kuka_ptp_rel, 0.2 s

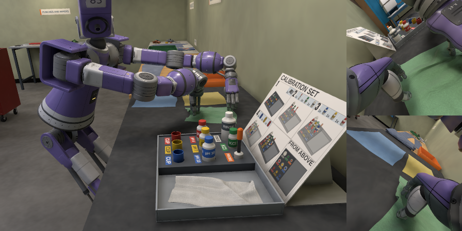R joints 104 -4 -84 59 101 -62 -50, 485 201 16, 0 1 -100, -27 96 1, 41, tips 12 13 126, 22 70 127, 4 68 125, -13 68 122. L joints 108 27 -69 29 107 -79 -79, 660 234 45, 0 1 -100, -26 97 1, 38, tips 15 -20 124, 21 -73 125, 4 -73 125, -12 -74 122. Torso joints 387. Base. Camera 773 -1040 480, -29 89 -36, 96 29 -3

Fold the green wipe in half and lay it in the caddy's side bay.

R: PTP_REL {A1 0.03, A2 -0.09, A3 -0.05, A4 -0.01, A5 -0.05, A6 0.02, A7 0.11}
R: GRIP(69.8)
R: SET_thumb({thumb_x -2.1, thumb_y -14.2, thumb_z -4.1})
R: SET_index({index_x -0.7, index_y -5.0, index_z -0.7})
L: PTP_REL {A1 -0.07, A2 0.22, A3 0.04, A4 0.32, A5 0.04, A6 0.02, A7 0.07}
L: GRIP(38.3)
